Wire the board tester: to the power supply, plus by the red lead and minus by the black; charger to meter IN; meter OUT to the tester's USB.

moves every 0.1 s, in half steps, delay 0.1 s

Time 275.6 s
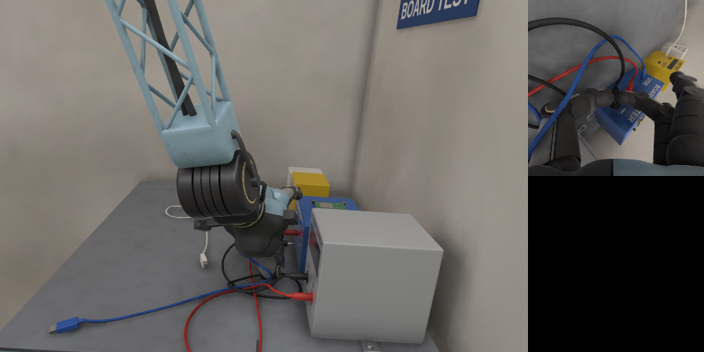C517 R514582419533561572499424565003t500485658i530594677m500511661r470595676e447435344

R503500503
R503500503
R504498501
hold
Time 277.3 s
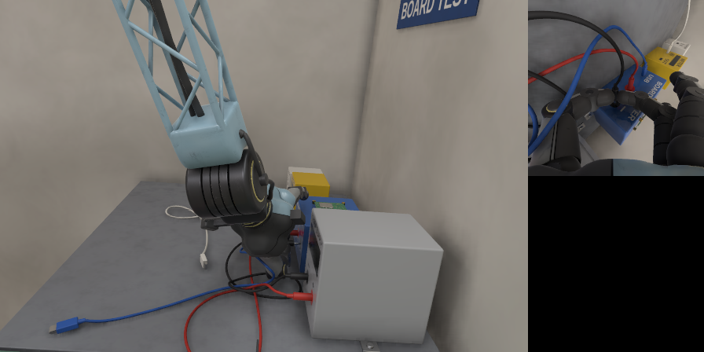C517 R517582420534561571499424565003t500485659i530594676m500511661r470594676e447436345

hold
hold
R503500499t500523484m500467474
R506500500
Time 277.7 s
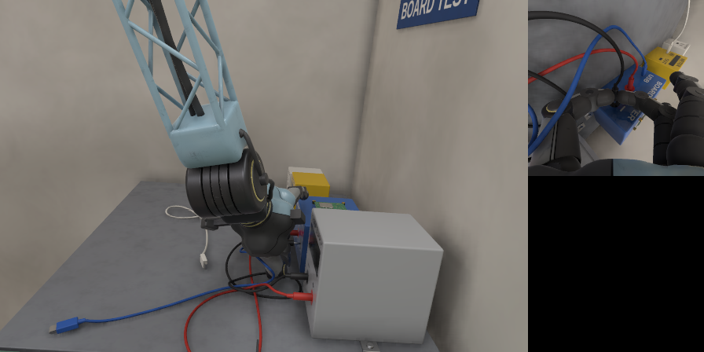C517 R517582420534561571499424565003t500485660i530594676m500511661r470594676e447436345

R509498499t500523483m500466473
R509498499
R509498499
R511498500
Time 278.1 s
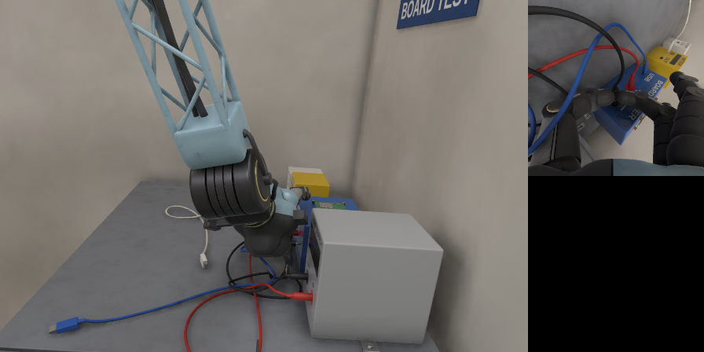C517 R519582420534562571499424565002t500485660i530594676m500511661r470594676e448436345

R509498499
R509498499
hold
hold
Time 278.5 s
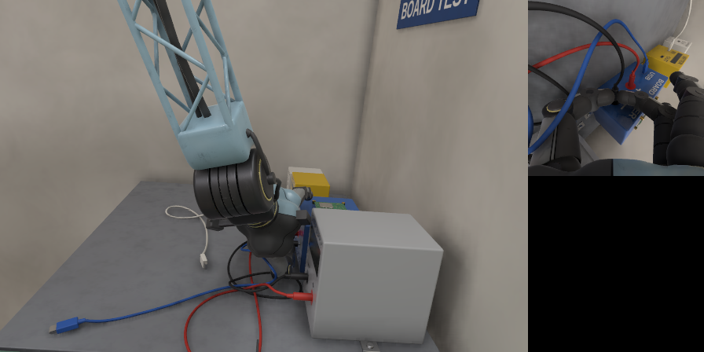C517 R519582420534562571500424565002t500485660i530594676m500511661r470594676e448437346

hold
R509498499
Rt500524482m500465472
R511498500
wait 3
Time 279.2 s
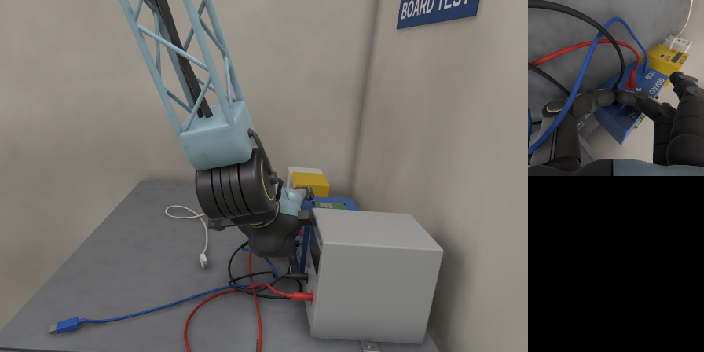C517 R520582420534562571500424565002t500485660i530594676m500511662r470594676e448437346

R509498499
hold
R509498499
R509496499
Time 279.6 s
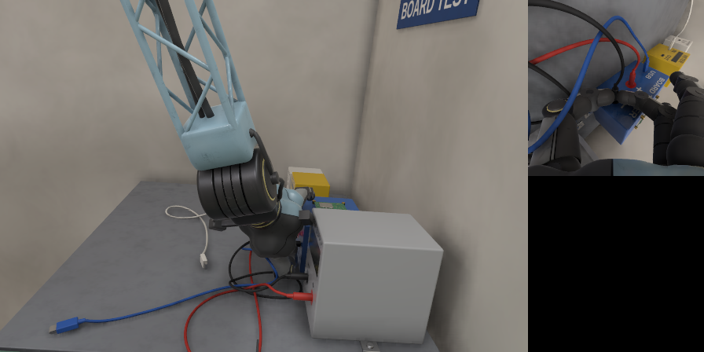C517 R520582420534562571499424565002t500485660i530594676m500511662r470594676e448437346

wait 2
R504498500
R503498499
R498498499
R496498499
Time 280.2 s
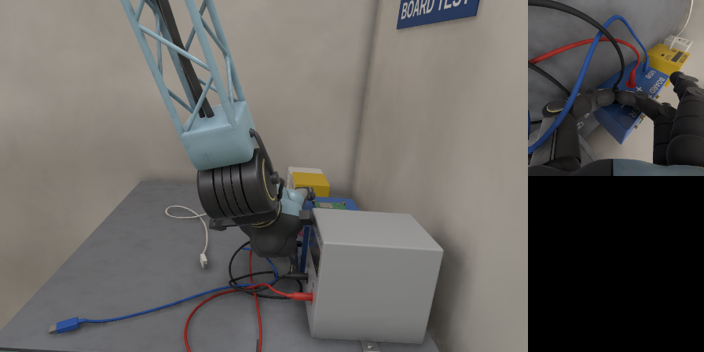C517 R520582420534562571500424565002t500485660i530594676m500511662r470594676e448437346

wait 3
Rt500522483i500503499m500468474r500503499
Rt500511491i500512494m500482486r500512494
Rt500498496i500522488m500501496r500522488
R498500499t500493498i500521487m500509498r500521487
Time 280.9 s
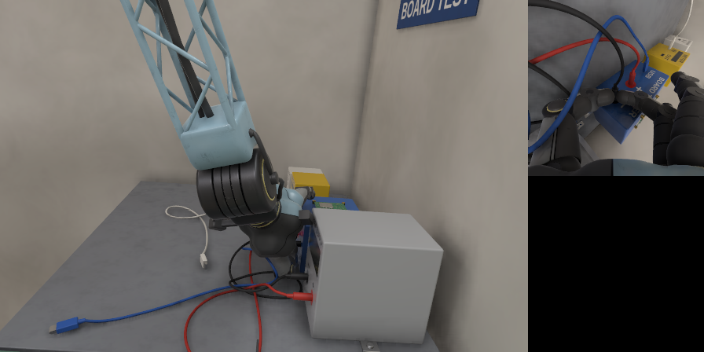C517 R520581420534561571500424565002t500485660i530601673m500511662r470601673e448437346

Rt500493498i500516489m500510499r500516489
Ri500511491m500509501r500511491
Rm500503501
Rt500499500
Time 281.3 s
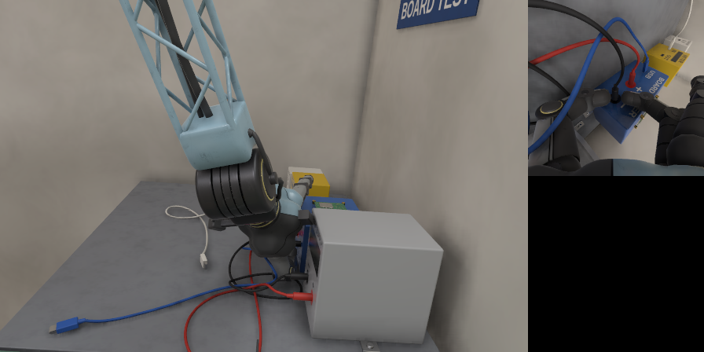C517 R520581420534561571499424565018t500479658i530622659m500520660r470622659e448437346

hold
R500498500
R499496497
R500490494
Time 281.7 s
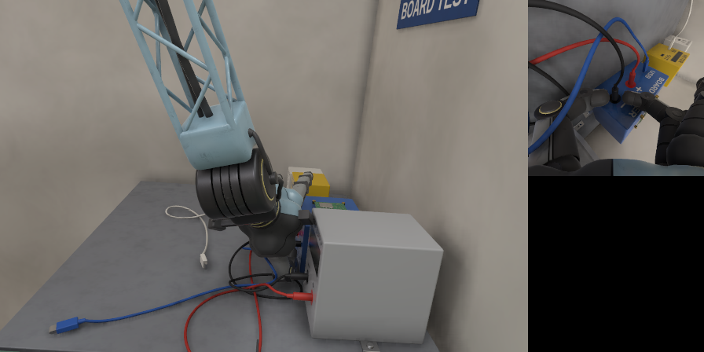C517 R520581420534561571499424565019t500478658i530624657m500520660r470624657e448436346

R498482493
R498474495
R494464498e490468492
R494456500e487460490
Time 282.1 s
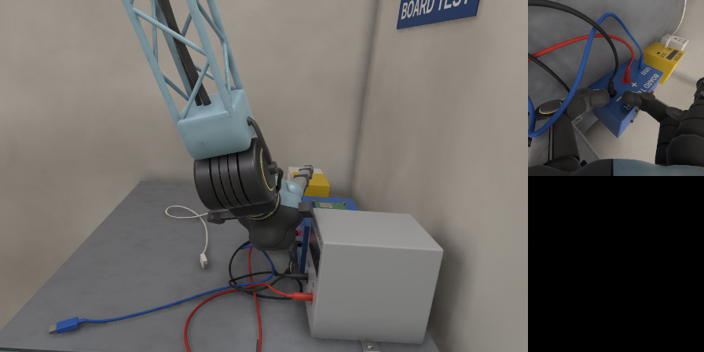C517 R520576419534561571499424565019t500478658i530624657m500520660r470624657e446431344

R490450503
R487450506
R490468504500500500500
hold
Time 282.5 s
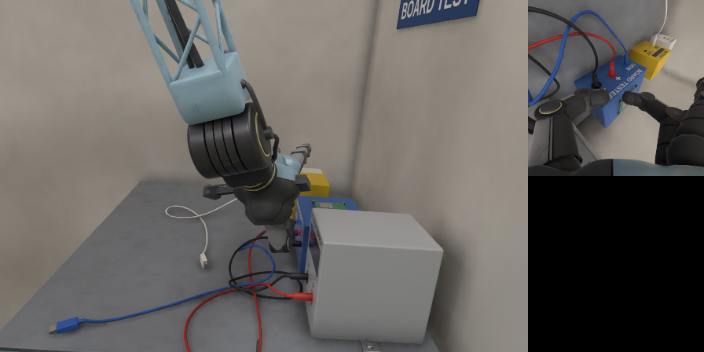C517 R517566420534561571499424566019t500478658i530624657m500520660r470624657e443423344

R500502500500500500500
hold
hold
R495494502501506498500
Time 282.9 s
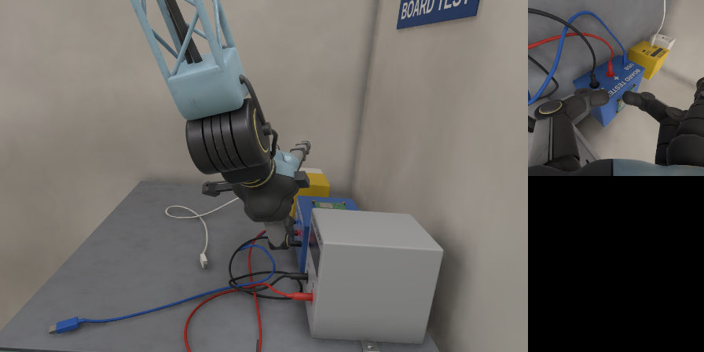C517 R517566420534561571499424566019t500478658i530624657m500520660r470624657e443423344

R490490503503512499500
R484488502502516501500
R481488503500518500500
R481486505498522499500
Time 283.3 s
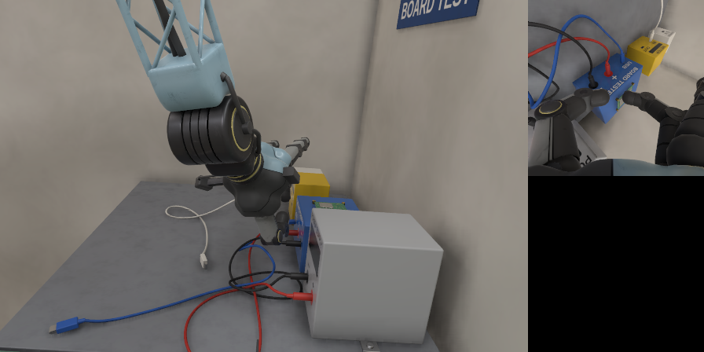C517 R515564420542561567506424564019t500478658i530624657m500520660r470624657e441419344

R478484506494522498500
R476484507493522497500
R476486506489524496500
R472488506484526496500
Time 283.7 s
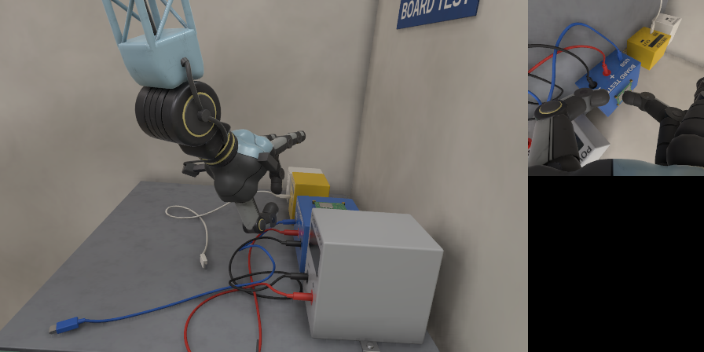C517 R510561421554563556516427566019t500478658i530624657m500520660r470624657e437410358

R469488507483526495500
R469490507480526496500e457462608
R469492507478524496500e456468601
R466498504475524497500e452474604
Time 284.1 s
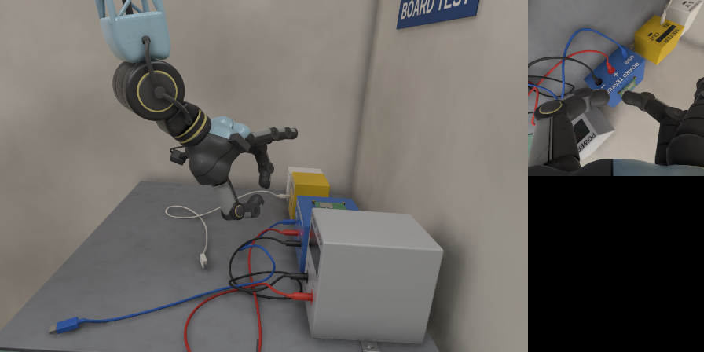C517 R504559422564568537527436572019t500478658i530624657m500520660r470624657e430401379

R465500506473524498500e448480609
R467502508475524499500e446486610
R469504507474522500500e441494610
R471506503474522500500e440500607
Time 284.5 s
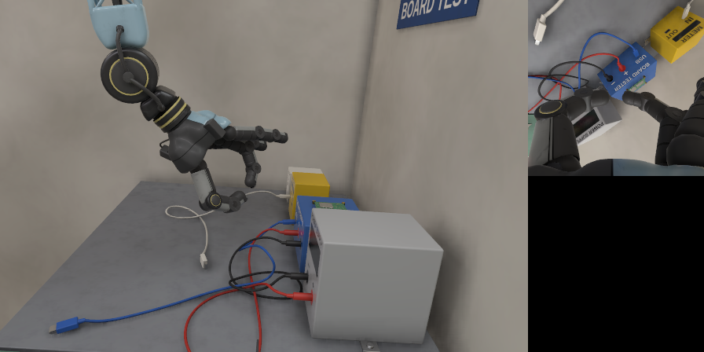C517 R496560422568573513539449577019t500478658i530624657m500520660r470624657e420398400

R473506504478522502500e441506599
R473510504479522505500e443512596
R475512503481522505500e441518595
R480510503483522506500e436522595
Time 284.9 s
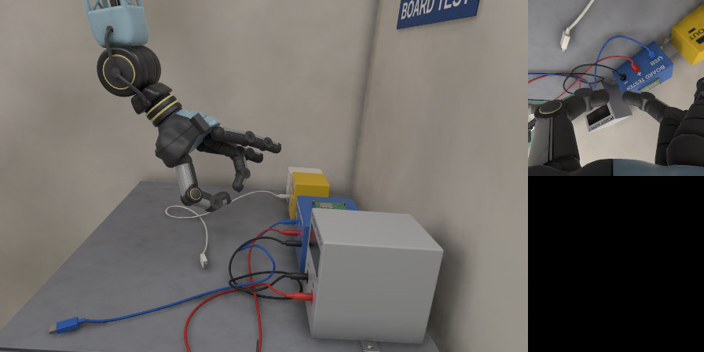C517 R491562422565575492553462576019t500478658i530624657m500520660r470624657e409400419

R481510503485520505500e433528594
R486510503487518506500e441528578
R488508504491518507500e459524555
R488508502493518506500e480516529
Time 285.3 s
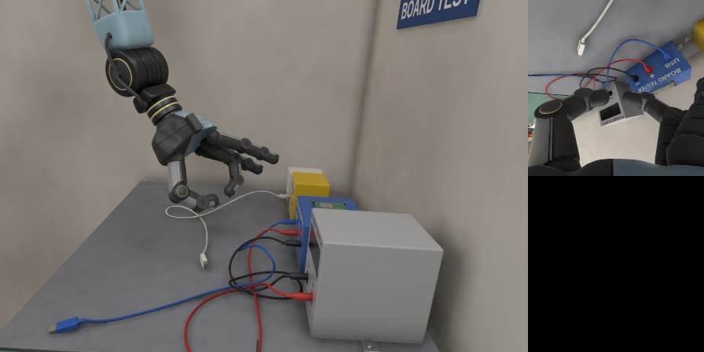C517 R487564422559577476565472571019t500478658i530624657m500520660r470624657e399405435

R487512501493520508500e507512505
R486516499493524512500e538504470
R484518498496528516500e561500445
R483516493498530516500e565504440
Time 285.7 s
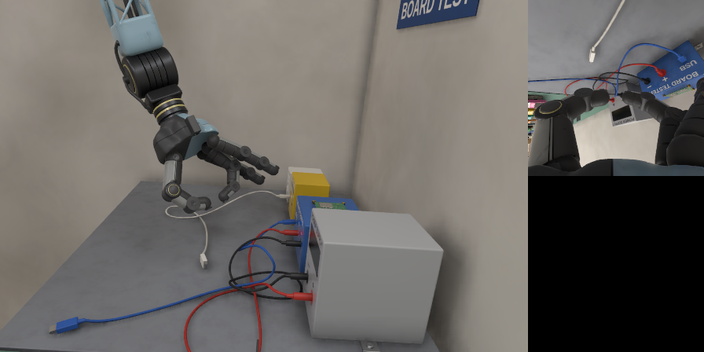C517 R484567422550579465576479561019t500478658i530624657m500520660r470624657e401406433

R484514496502530518500
R486516499504528517500
R489514496507524516500
R489512496507522516500
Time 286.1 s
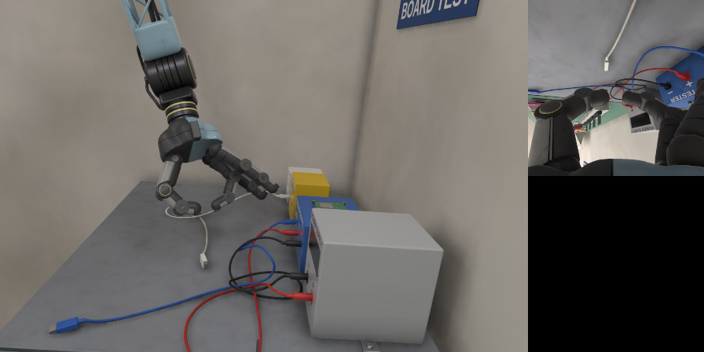C517 R480571421530586458590489542019t500478658i530624657m500520660r470624657e415408419

R491510496506518513500
R496506499503510508500
hold
hold
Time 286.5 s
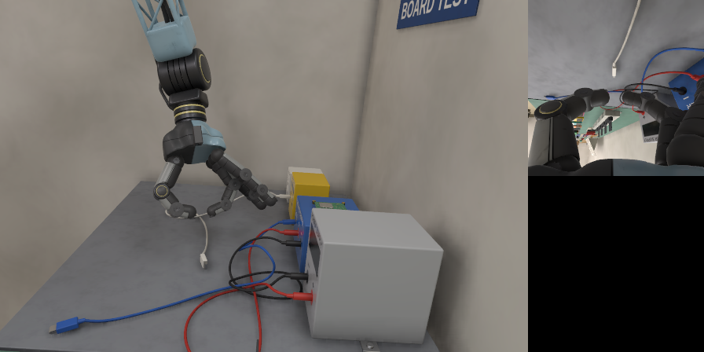C517 R478572421521588458594494534019t500478658i530624657m500520660r470624657e420410414

Rt500500501
Rt500491509m500509508
Rt500471520m500532519
Rt500444520m500552519
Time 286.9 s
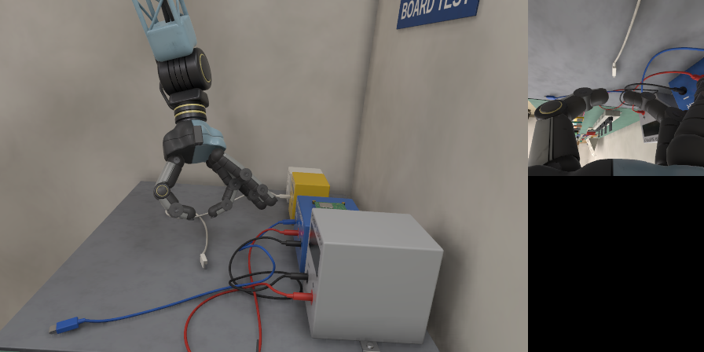C517 R479572421521588458594493534038t500469667i530624657m500531670r470624657e420410414

Rt500441510m500558508
Rt500457500m500541499
Rt500477495
hold
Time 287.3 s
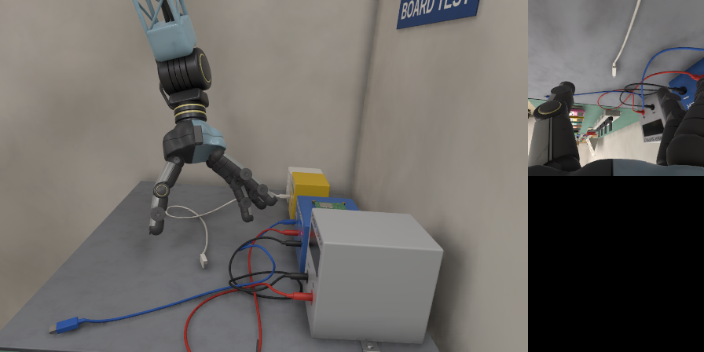C517 R479572421521588458594493534152t500412678i530624657m500589679r470624657e420410414

hold
Rt500500499m500498500
Rt500504499m500495500
Rt500507500m500492500
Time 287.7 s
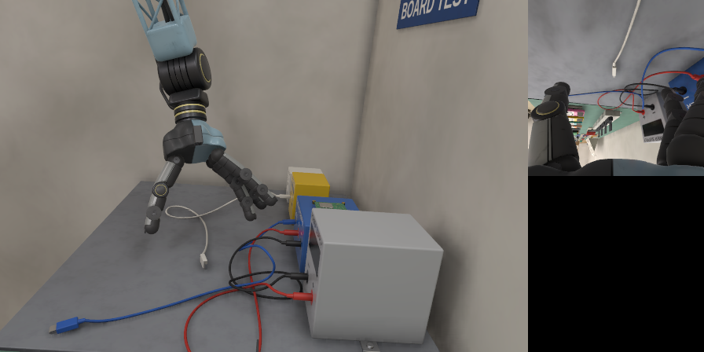C517 R479572421521588458594493534152t500411676i530624657m500587679r470624657e420410414

Rt500509500m500490500
Rt500510500m500490500
Rt500509499m500490499
Rt500507499m500490499
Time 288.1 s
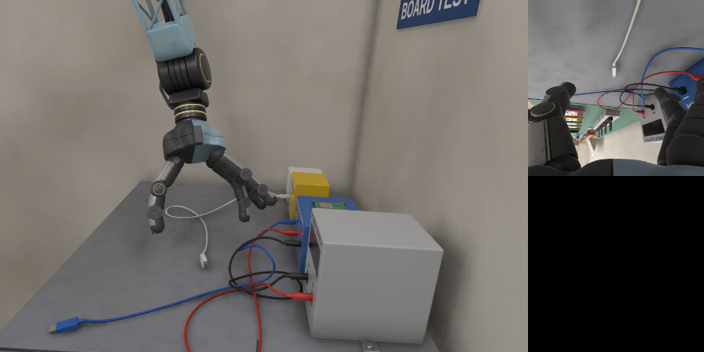C517 R479572421521588458594493534129t500422676i530624657m500574679r470624657e420410414

Rt500506499m500490499
Rt500506500m500490500
Rt500507500m500489500
Rt500508500m500488500
